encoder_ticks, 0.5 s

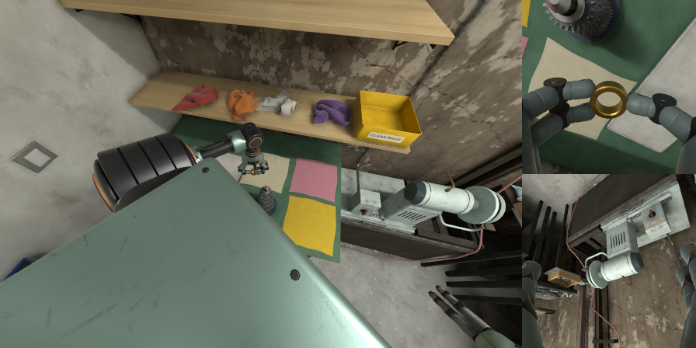R joints -27 76 141 32 -62 -31, 418 -327 1162, 57 1 -82, 0 100 1, 126, tips 0 -75 146, 12 74 147, -12 74 147. L joints -13 44 111 43 -92 -17, 361 402 1019, 0 0 -100, -85 53 0, 24, tips 0 22 129, 12 -19 131, -12 -19 131. Torso joints 942. Base. Head 49 57. Camera 98 52 1690, 36 40 -84, 75 -66 0
1738,2917,3652,2408,1347,1692,126,0,-75,146,12,74,147,-12,74,147,1900,2554,3316,2535,997,1856,24,0,22,129,12,-19,131,-12,-19,131,942,0,0,2048,2601,2700

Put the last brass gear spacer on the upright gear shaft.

1738,2914,3652,2408,1346,1690,126,0,-75,146,12,74,147,-12,74,147,1929,2373,3369,2378,885,1699,9,0,18,128,12,-14,129,-12,-14,129,942,0,0,2048,2600,2700
